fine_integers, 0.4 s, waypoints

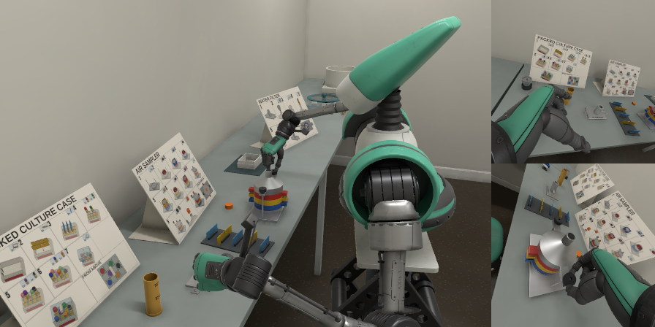R 365 -563 131, 0 -1 -100, 67 74 0, 9, tips 12 30 123, 18 64 125, 7 43 69, -10 40 61, -21 39 55. L 377 283 242, 0 -82 -57, -100 1 -1, 68, tips 15 9 124, 15 -103 125, 6 -44 74, -10 -40 66, -21 -39 60. Base. Camera 154 1136 828, 17 -92 -36, -98 -18 -1
36505,-56277,13064,11289,29256,-103,858,1173,3000,12345,1756,6383,12452,655,4335,6948,-990,4004,6148,-2059,3901,5537,37732,28325,24203,16294,-16509,8606,6788,1503,949,12384,1465,-10304,12455,617,-4375,7391,-1011,-4004,6588,-2118,-3888,5961,0,0,0

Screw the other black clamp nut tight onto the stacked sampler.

36441,-56162,13288,20787,23358,-150,0,2122,4859,11736,1825,4640,11868,656,4338,6459,-983,4089,5679,-2073,4002,5282,37801,28428,24168,16342,-16475,8495,6757,1491,961,12414,1459,-10301,12458,618,-4313,7250,-1016,-4012,6573,-2154,-3874,5970,-2,-33,-3
